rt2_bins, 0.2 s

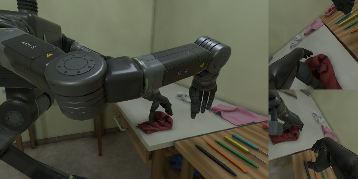R 608 -240 937, 0 0 -100, 53 85 0, 37, tips 15 21 124, 21 73 125, 4 73 125, -12 73 122, -28 75 109. L 551 -71 838, 13 5 -99, -91 -39 -14, 96, tips 15 12 123, 21 -106 124, 4 -107 125, -13 -107 122, -28 -104 103. Base. Camera 335 -689 1139, 14 96 -26, 99 -13 4

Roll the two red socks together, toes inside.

0 128 128 128 128 128 128 156 128 128 128 128 128 128 128 128 128 128 128 128 128 128 128 128 128 124 132 122 128 0 128 128 128 128 128 128 128 128 128 128 128 128 128 128 128 128 128 128
